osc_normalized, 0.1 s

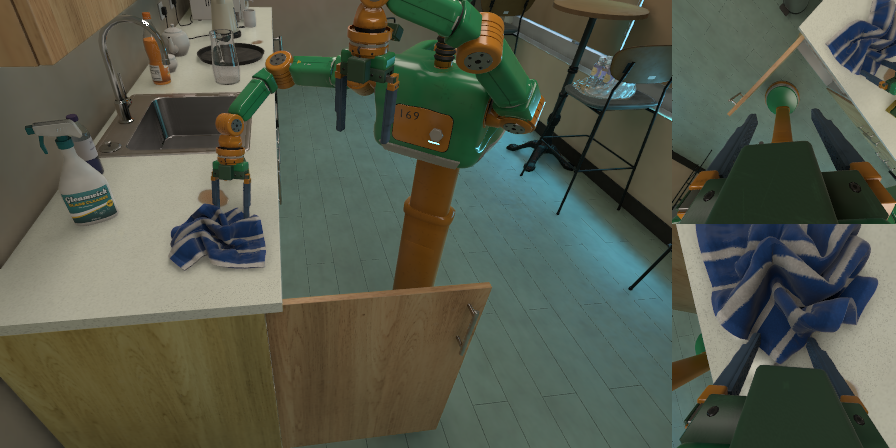R 351 -400 927, 32 15 -94, 38 -92 -2, 68. L 327 -51 1248, 0 0 -100, 0 -100 0, 80. Camera 941 246 1572, -68 -38 -63, -51 86 3

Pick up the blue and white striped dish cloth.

[-0.002, -0.004, -0.007, 0.006, 0.002, -0.012, -0.62, -0.006, 0.004, 0.000, 0.000, 0.000, 0.000, -1.00]
